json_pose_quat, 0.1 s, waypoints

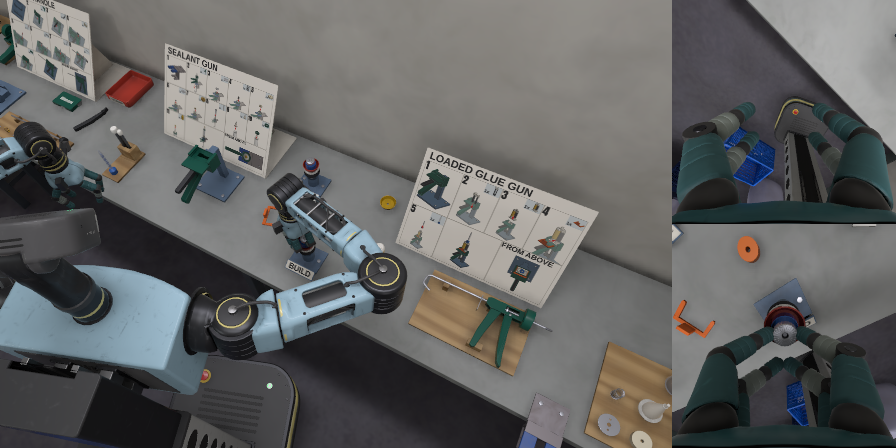R 396 -251 121, 0 0 -100, -76 -65 0, 19, tips 18 -16 130, 19 19 131, -19 7 127, -19 -8 127. L 421 328 191, 0 0 -100, 34 -94 0, 59, tips 19 37 131, 19 -38 131, -19 -37 131, -19 37 131. Base. Camera -160 -485 1180, 50 12 -86, 15 -99 -5
{"right": {"position": [0.396, -0.251, 0.121], "rotation": [0.001, 0.908, -0.419, -0.001], "gripper": 0.019, "thumb": [0.018, -0.016, 0.130], "index": [0.019, 0.019, 0.131], "middle": [-0.019, 0.007, 0.127], "ring": [-0.019, -0.008, 0.127]}, "left": {"position": [0.421, 0.328, 0.191], "rotation": [0.002, 0.985, 0.173, -0.003], "gripper": 0.059, "thumb": [0.019, 0.037, 0.131], "index": [0.019, -0.038, 0.131], "middle": [-0.019, -0.037, 0.131], "ring": [-0.019, 0.037, 0.131]}, "base": [0.000, 0.000, 0.000]}

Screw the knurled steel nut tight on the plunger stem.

{"right": {"position": [0.397, -0.250, 0.122], "rotation": [0.001, 0.903, -0.429, -0.001], "gripper": 0.004, "thumb": [0.018, -0.006, 0.127], "index": [0.019, 0.003, 0.125], "middle": [-0.019, 0.002, 0.126], "ring": [-0.019, -0.004, 0.126]}, "left": {"position": [0.421, 0.327, 0.192], "rotation": [-0.001, 0.985, 0.173, -0.001], "gripper": 0.058}, "base": [0.000, 0.001, 0.000]}
